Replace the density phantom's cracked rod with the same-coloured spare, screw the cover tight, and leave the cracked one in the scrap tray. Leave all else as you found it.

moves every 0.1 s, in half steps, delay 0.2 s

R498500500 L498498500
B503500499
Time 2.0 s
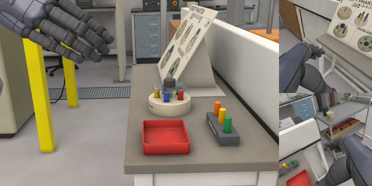C520 R477518363558568545564497423096t515488623i521606624m504606625r487607622l472604602e411551394 L435537495557577473453505412096t515512623i521394624m504394625r487393622l472396602e359566464

B512501496
R500500498 B524502492
B535503487
B543504484
L508504501 B550505482
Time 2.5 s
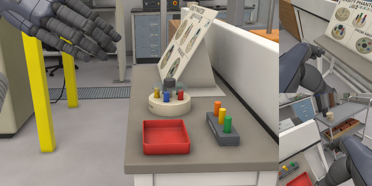C520 R482517362559568545563497422096t515488623i521606624m504606625r487607622l472604602e416551395 L442536495557577472451505413096t515512623i521394624m504394625r487393622l472396602e365566466

B553505482
R498498500 B554504481
B551504482
B546504483
B539503486
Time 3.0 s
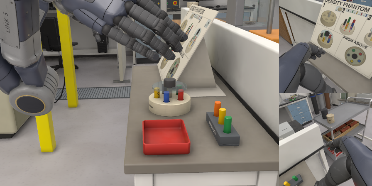C520 R506518363561568540557497418096t515488623i521606624m504606625r487607622l472604602e440551400 L476537499555578468445504416096t515512623i521394624m504394625r487393622l472396602e394566473

B530503489
B518502494
hold
hold
hold
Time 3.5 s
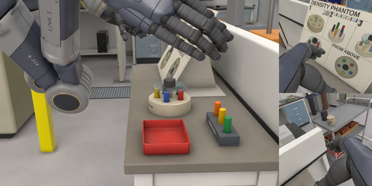C520 R521518363562568538554497416096t515488623i521606624m504606625r487607622l472604602e458551402 L496537499553578466442504419096t515512623i521394624m504394625r487393622l472396602e415566478

hold
hold
hold
hold
hold
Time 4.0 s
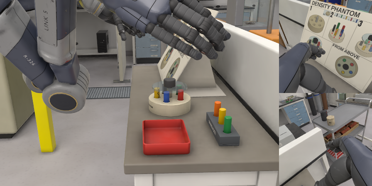C520 R520518363563568538554497416096t515488623i521606624m504606625r487607622l472604602e458551402 L495537499553578466442505419096t515512623i521394624m504394625r487393622l472396602e415566478

hold
hold
hold
Li499500500m500508500r500503501
Li497500500m500530494r500525500l501510505
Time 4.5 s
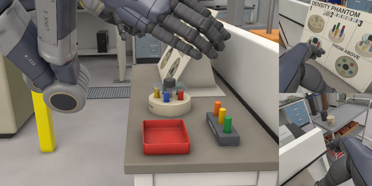C520 R519518362563568538554497416096t515488623i521606624m504606625r487607622l472604602e458551402 L495537499553577466442505419096t515512623i521394624m504394625r487393622l472396602e415566478

Li495500500m501552474r501555484l504540505
Li495500500m502549454r502557458l507562483
Lm502528459r502535448l506550456
Lm501508477r501511468l503521457
Ll500501478
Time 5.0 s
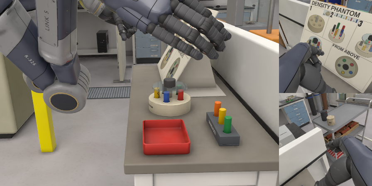C520 R519518363563568538554497416096t515488623i521606624m504606625r487607622l472604602e458551402 L495537499553577466442505419073t515512623i516395624m505453588r489456591l478452596e415566478

Lr501500498l500499495
Lr501500498l500500498
Lr500500498
Lr500500496l500500497
Ri501500500r500495501 Lr500500498
Rm501500500r500472499l501485506 Lr500500498
Ri502500500m502500500r501440477l505454502
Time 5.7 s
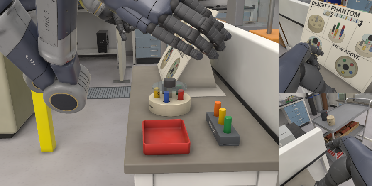C520 R519518363563568538554497416096t515488623i521606624m504606625r487607622l472604602e458551402 L495537499553577466442505419072t515512623i515395624m506456575r490460568l479461561e415566478

Rr502443452l507438477
Rr506470449l506455454
Rr502494471l504484459
Rr500500490
Rr500500497l501500495
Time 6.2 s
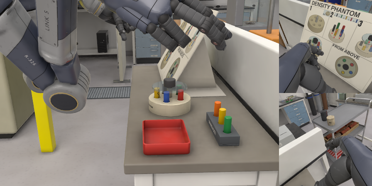C520 R519518363563568538554497416096t515488623i523605624m506606625r490540577l478539581e458551402 L495537499553577466442505419072t515512623i515395624m506456575r490460566l478461560e415566478

Rl501501498
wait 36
R498498500
R502494504500498498500
R506488508498496496500e504500494
R508482512496494494500e506502490
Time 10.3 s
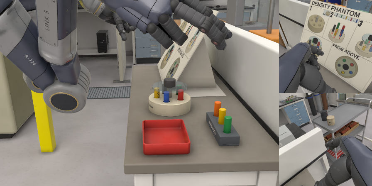C520 R520518363563568538554497416096t515488623i523606624m506606625r490540566l479539560e458551402 L495537499553577466442505419072t515512623i515395624m506456575r490460566l478461560e415566478

R510476518496494492500e508502488
R514470522496492490500e510500488
R516466528494488490500e512500484
R519462534492486490500e514500480
R519460542492486488500e514500478
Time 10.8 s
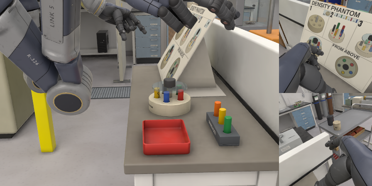C520 R523512368565565540559490420096t515488623i523606624m506606625r490540566l479539560e460551400 L495537499553577466442505419072t515512623i515395624m506456575r490460566l478461560e416566478

R517460548490484486500e514502476
R515460552488482488500e516502474
R515462558488480488500e517500470
R511466562488480488500e517500468
R507474566486480490500e517500466
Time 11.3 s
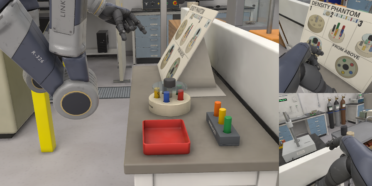C520 R529501381565563543569476431096t515488623i523606624m506606625r490540566l479539560e464551394 L495537499553577466442505419072t515512623i515395624m506456575r490460566l478461560e415566478

R505480570482478492500e515498462
R503488574482478494500e515498460
R499498574482478496500e513498460
R495508572480478498500e513498458
R493518570478478500500e513500458
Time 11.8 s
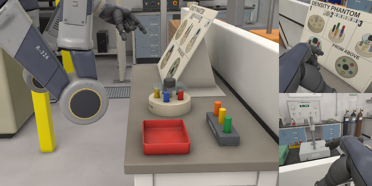C520 R530496400561565545578461451096t515488623i523606624m506606625r490540566l479539560e469550384 L495537499553577466442505419072t515512623i515395624m506456575r490460566l478461560e415566478

R491530568478480502500e511498458
R489540562478480504500e509496458
R487548556478482506500e507496458
R485556550480484506500e505496458
R485560542480486508500e503496460
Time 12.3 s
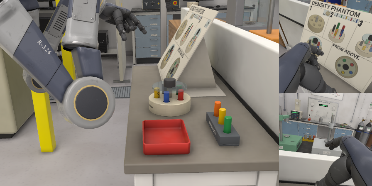C520 R528504418551576541586455475096t515488623i523606624m506606625r490540566l479539560e473549373 L495537499553577466442505419072t515512623i515395624m506456575r490460566l478461560e415566478

R485566534480486510500e503494464
R482566528480488510500e503494466
R482564520482490510500e501494470
R482560514482492510500e502492472
R482558510484492510500e502494474
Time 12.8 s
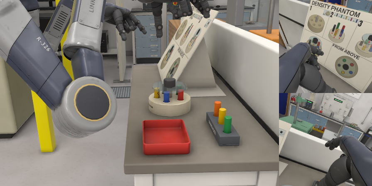C520 R524521428541585532591459493096t515488623i523606624m506606625r490540566l479539560e474548363 L495537499553577466442505419072t515512623i515395624m506456575r490460566l478461560e415566478

R484552506486494510500e502494478
R486544502490496508500e500496482
R488536500492496506500e498496484
R490528500492498506500e500498490
R492518500494498504500e502496494
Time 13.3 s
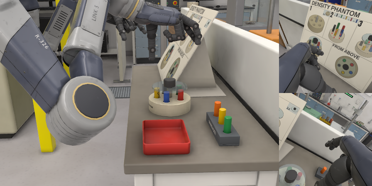C520 R520537430531593521594467504096t515488623i523606624m506606625r490540566l479539560e474546356 L495537499553577466442505419072t515512623i515395624m506456575r490460566l478461560e415566478

R494508500
hold
R498498498
hold
hold
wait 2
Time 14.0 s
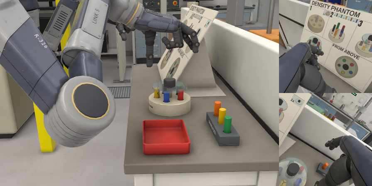C520 R519541430529594518595470507096t515488623i523606624m506606625r490540566l479539560e474546354 L495537499553577466442505419072t515512623i515395624m506456575r490460566l478461560e415566478

R496498498
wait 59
R498498504500508504500t500503501i500494501m500497500 L504512484496506498500t500497501i500508502
R500500510498514510500t500511501i500485501m500488500 L511528466494512494500t500489502i500517502
R500500516496520514500t500512501i500486501m500488500 L517542452490518492500t500489501i500516501
R500500518496524516500t500512500i501489500m500488500 L521548444488522490500t500488500i500511500
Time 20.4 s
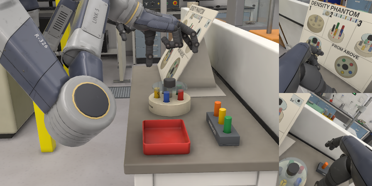C520 R519540430528594518596471504096t515488623i523603625m506606625r490540566l479539560e475546356 L495538498553577465441504420070t515512623i515397624m506456575r490460566l478461560e414566477

R500500518496528516500t500511500i501489500m500488500 L525554438486524488500t500491500i500503500
R500500522496528518500t500513500i500489500m500488500e535464551 L527558434486526486500t500493500
R498502526498528518500t500511500i500496500m500489500e566412521 L527558434486526486500t500490500i501513499m500500498r500500499l501499499
R500506522496528516500t500504500i500497500m500495500e584366499 L527558434486524488500t500499500i500502500m500500499r500499500l501500500
R504512514496532514500t500503500m500497500e564376507 L525554438486522490500t500498500i500502500
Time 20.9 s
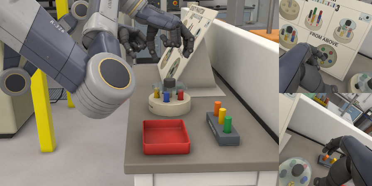C520 R519541435516598509597485483060t515508624i524581626m506585625r490540566l479539560e483539370 L502551481550567446425502433045t515495625i515413626m506456575r490460566l478461560e398565468

R502516514496534514500t500505499i500495499m500497499r500500499l500500499e536408525 L521548444488520490500i500496500
R500520520496534512500t500501500i500499500m501499500l500500499e521434540 L517538454490518490500
R500524524498532508500t499500500l500499500e511452544 L511528466492514492500
R498526522498530506500t500499500l500500501e503470546 L506516482
R500524518498528506500r500500501e499480544
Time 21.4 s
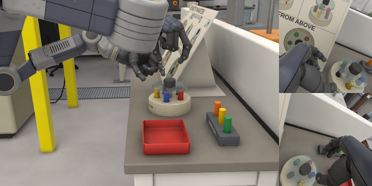C520 R519545440505600503589496455046t515516624i524577625m506578625r491540566l479539559e497511375 L509565465543555429414503450038t515490625i515417625m506456574r490459566l479461560e393564467

R500520514498524506500e499484532
R498514510498516504500e498488524
R498506504500508502500
hold
hold
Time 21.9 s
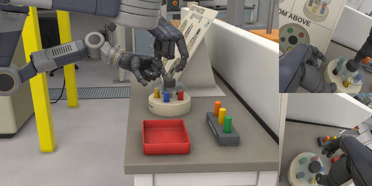C520 R519551445501600500577500436048t515515624i524578626m507578625r491540566l479539560e497505386 L510567463542553426412503452038t515490625i515417625m506456574r490459566l479461560e393564467

R498500498500500500500
hold
L498498498
hold
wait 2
R498512500t500501500i500499500m500499500e500496500 L506508484
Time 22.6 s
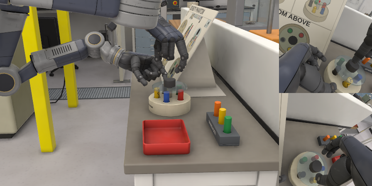C520 R519552445500600500575500434048t515515624i524578626m507578625r491540566l479539560e497505386 L510567463542553426412503452038t515490625i515417625m506456574r490459566l479461560e393564467

R500526500e502488498 L514516472500502500500
R500530498e502488502 L513514470
R500528498e502488500 L512510476
R498526498e500498504 L510508480
R496524498500506500500e498502508 L506512484
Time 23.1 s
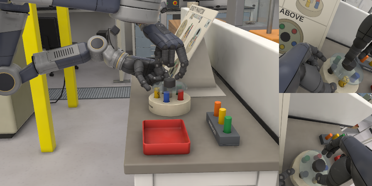C520 R519557446500600500575500434046t515516624i524577626m507577625r491540566l479539560e497504386 L512569458541553426412503453038t515490625i515417625m506456574r490459566l479461560e393564468

R496518498500542500500e495480536 L502514490
R498506500500572500500t500504500i500495500m500496500e489460560 L498518496
R498496502500556500500t500511500i500487500m500488500 L498520500
R498496500500524500500t500511500i500487500m500488500 L498522500t496500500
Rt500510501i500493500m500494500e500498504 L498522498t493500499i498499500
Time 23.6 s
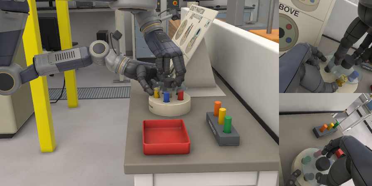C520 R519562446500600500549500413041t515518624i524574626m507575625r491540566l479539560e496499393 L514572455542552426412503453038t519490625i516417625m506456574r490459566l479461560e394564469

Rt500501499i499497498m499498498r500500499l500500499 Lt491499499e500502500
Rt502518494i498489496m499491495r500500498l500500497 Lt490499499
Rt503532486i497481493m499484492r500500497 Lt489499500
R500500500500498500500t504539482i497478492m499481492r500500497l501500497 Lt487498500i496498500
R500498500500492500500i496478492r500500497
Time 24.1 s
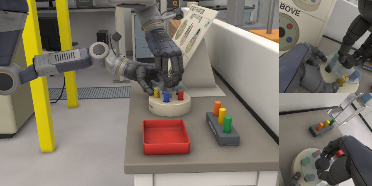C520 R519562445500600500544500410026t515527624i524567625m506568624r491540565l479539558e496497395 L514573455543552426412504453039t521491624i517418625m506456574r490459566l479461560e393564469

R500498498500484500500t505539481i496475491m499478491r500500497l501501498 L498520496t485498499i495497499
R500498498500474500500r499500497l500500498 Lt484498499
R500500498500466500500t503537483i496476492m500480492r499500497l500500498
R500500500500456500500t500534485i495479493m501483493r500500497l500500498 Lt484498499i496498500
R500500502500446500500t498530488i496481494m501487495l500501498 Lt483498498i496498500
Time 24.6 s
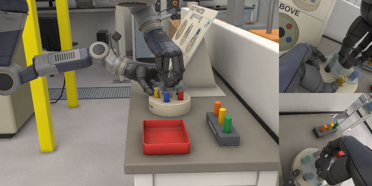C520 R519562445500600500557500418023t519528624i526566625m505566624r490540560l479540555e496497393 L514572455542551425412504453038t519490624i515417625m506456574r490459566l479461560e393564469

R502500502500436500500t495527490i498482495m501489496r500501498l500501498e511478454 Lt482498498
R502500502502426500500t492525491m501491496
R502500504502410500500t491523492i499483495m501492497r500501499l500501499e513474424 Lt482498498
R502500502500398502500t491521493i499485495r500501499e506470408 Lt481498498
R500500500498394502500t497520494i498487496l500501499
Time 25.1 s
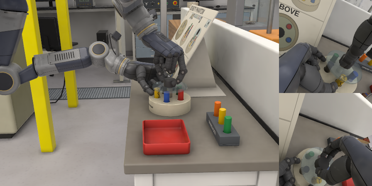C520 R519561445501600500593500463025t518527624i524567626m505566625r490541557l478541552e499493382 L514572455543551425412504453038t518490624i514417625m506456574r490459566l479461560e394564469

R500500498500394500500t501520494i498489497r499502499e492478400 Lt480498498
R500500498502400500500t502522493 Li498498500
R500500498500406502500t503524492i497488497m500488496e485470432
R500500498500418502500t503527490i497486495m500486495e487466458 L498526500504500504500t479498497
R500500500502432500500t504529489i497484494m500485494
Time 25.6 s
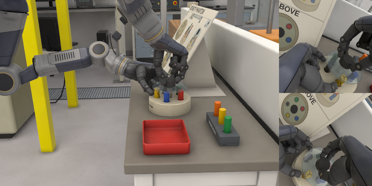C520 R519561445500600500583500555025t512527624i525565626m506568625r490543556l478542551e499487357 L514572455542551425412504453038t518490625i514417625m506456574r490459566l479461560e394564469

R502500500502442500500
R502500500500446502500t505530489
R502500500500444500500
R502500500500440500500t504528489i497485495e496582480
R502500502500438500500t504527490i497486495m500487495e494602490 Li499498500
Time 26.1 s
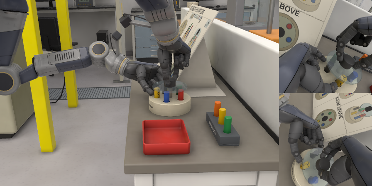C520 R519561445500600500537500593025t512527624i525565625m506567625r490543556l478542551e497484349 L514572455543551425412503452038t517490624i514417625m506456574r490459566l479461560e394564469

R502500502500434500500t504526491i497486496e494604514
R502500502500420500500m500488496e499584542
R502500502498406500500
R500500502498398498500
R500502502500392498500 Lt480498498
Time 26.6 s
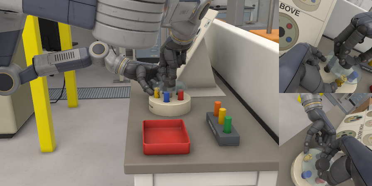C520 R519561445500600500472500596025t514526624i524566626m506567625r490543556l478542551e496507350 L514572455543551425412503452038t517490624i515416625m506456574r490459566l479461560e394564469

R500502502498390500500t502525492i498486496m500489496e512470630
R500500502498398500500
R500500504498436500500t502524492i498487496m501490496 Lt480499498
R498500504498476500500e497486536
R498500502t500523493i497488496m500491497
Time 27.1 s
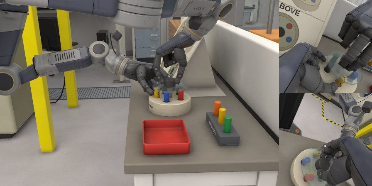C520 R519561445499600501406499535025t515526624i525565626m506566625r490543556l478542551e498505379 L514572455542551425412503452038t518490624i515417625m506456574r490459566l479461560e394564469

Rt501526491i497487495
R498500502498500498500t501520494i498490497m500493498
R498500502t500507498i500497499m500497499
R498500500t500499500i500501500m501501500 Li498497500
Rt500498500i500503500m500503500
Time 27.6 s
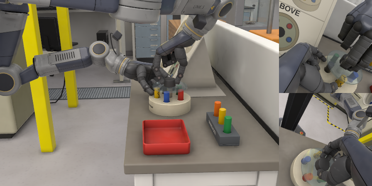C520 R519561445499600501405499531026t515525624i524565625m506566625r490543556l478542551e498503384 L514572455542551425412503452038t518490625i515417626m506456574r490459566l479461560e394565469

R498500500t500497500i500504500m500504500
Rt500496500i500507500m500505500r500500501l500500501
Rt501493500i500509500m500507500r500500503l500498504 Lt480499497
Ri499506500r500499503l500499503
Rt500498500r500498506l501498505
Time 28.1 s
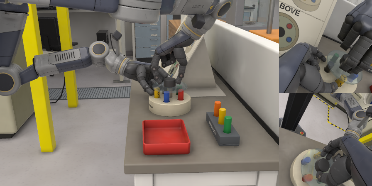C520 R519561445500600500405500530037t515520624i525572625m506572625r490543557l478542551e498503383 L514572455542551425412503452038t518490625i515417626m506456574r490459566l479461560e394565469

Rt500501500r500499504l500500503
R500500500500506500500r500500504l500500503 Li498497499
R500502500500544500500r500500502l501500502 Lt481499498
R500502500500584500500r500500502e504518394
R502500496500602500500r500500502
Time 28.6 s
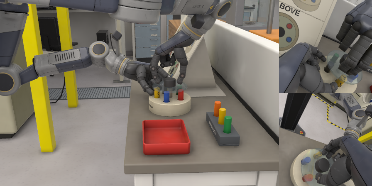C520 R519561445500600500407500536044t515517624i524576625m506576625r490541563l478540557e498503383 L514572455542551425412503452039t518490624i515416625m506456574r490459566l479461560e394565469

R500498498500604500500l500500501
R498498500502604500500r500499501e482502396 Li498498500
R500498502502600500500l500499501e487470416 Lt481500498
R500498502502586500500e495432444
R498500502502572500500e502402474
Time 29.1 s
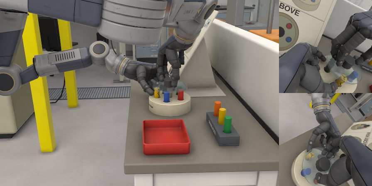C520 R519561445500600499473501596044t515517624i524576625m506576625r490541566l478540559e497507354 L514572455542551425412503452039t518490624i515416625m506456574r490459566l479461560e394564469

R498502500500564500500e502390498
R500500500500560500500
R498500500502556500500 Li498498500
R498500502502552500500e500454524
R500500502500552502500
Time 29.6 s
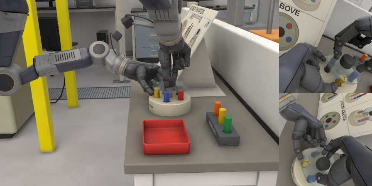C520 R519561445500600499537500593044t515517624i524576625m506576625r490540566l478539560e497483349 L514572455542551425412503452039t518490624i515416625m506456574r490459566l479461560e394565469

R500500502500560502500
R500500500500572500500
R502500502500580498500e513518546 Lt481499498
R502500504500590498500e513514570
R500500504500600500500 Li498498500
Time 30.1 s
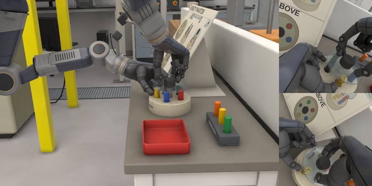C520 R519561445500600500581500558044t515517624i524576625m506576625r490540566l478539560e498478356 L514572455542551425412503452039t518490624i515417625m506456574r490459566l479461560e394564469

R500500502500606500500e506522596
R500500500498608500500
R500500500498606502500e494530596
R498502500498606502500t500503500i500497500m500497500 Li498499500
R498502500498606502500t500508499i500496499m500496499e483532582 Lt482499498
